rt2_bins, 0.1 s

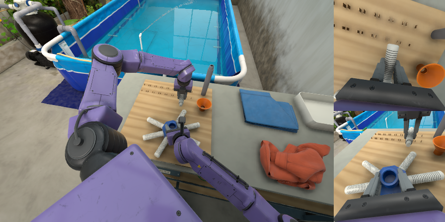R 357 292 95, 40 74 -54, 88 -47 0, 46. L 546 406 86, 9 7 -99, 62 -78 1, 26. Base. Head 47 53. Camera 101 55 678, 41 44 -80, 73 -68 0

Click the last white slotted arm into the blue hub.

0 128 128 128 128 127 114 159 113 125 127 128 128 132 254 128 128 128 128 128
